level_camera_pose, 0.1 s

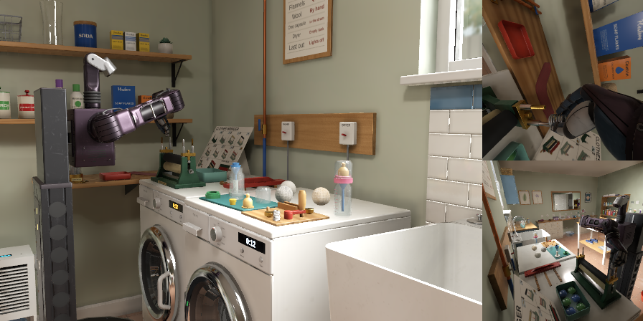R -374 61 2217, 40 86 31, -62 0 79, 16, tips 13 25 105, 17 52 106, 3 54 106, -10 47 103, -23 49 92. Base. Camera 1157, 0 9 100, 100 0 0
R406515804540586531438500579016t500500500i500500500m500500500r500500500l500500500 B500500500

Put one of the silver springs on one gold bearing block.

R406518804540586531438500578012t500503499i500499500m500498499
